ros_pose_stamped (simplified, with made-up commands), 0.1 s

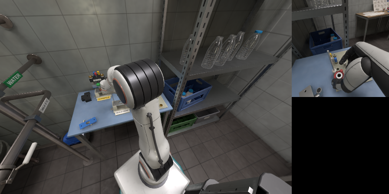R 508 -251 910, 39 -51 -77, -80 -60 0, 38, tips 21 25 176, 22 107 178, 9 62 103, -14 57 92, -30 56 83. Base. Camera 3 103 1461, 54 -46 -70, -65 -76 0
pose: {position: {x: 0.5082, y: -0.2509, z: 0.9100}, orientation: {x: 0.841, y: -0.420, z: 0.306, w: 0.151}}
gripper: {position: 0.0379}
thumb: {thumb_x: 0.0213, thumb_y: 0.0252, thumb_z: 0.1762}
index: {index_x: 0.0218, index_y: 0.1069, index_z: 0.1776}
middle: {middle_x: 0.0086, middle_y: 0.0619, middle_z: 0.1033}
ring: {ring_x: -0.0142, ring_y: 0.0574, ring_z: 0.0917}
little: {little_x: -0.0305, little_y: 0.0556, little_z: 0.0830}
base: {forward: 0.0000, left: 0.0000, turn_left: 0.000}

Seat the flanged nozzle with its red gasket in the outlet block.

pose: {position: {x: 0.5077, y: -0.2498, z: 0.9029}, orientation: {x: 0.837, y: -0.416, z: 0.319, w: 0.159}}
gripper: {position: 0.0448}
thumb: {thumb_x: 0.0216, thumb_y: 0.0207, thumb_z: 0.1764}
index: {index_x: 0.0216, index_y: 0.1119, index_z: 0.1778}
middle: {middle_x: 0.0084, middle_y: 0.0619, middle_z: 0.1060}
ring: {ring_x: -0.0145, ring_y: 0.0570, ring_z: 0.0943}
little: {little_x: -0.0301, little_y: 0.0554, little_z: 0.0851}
base: {forward: 0.0000, left: 0.0001, turn_left: 0.000}
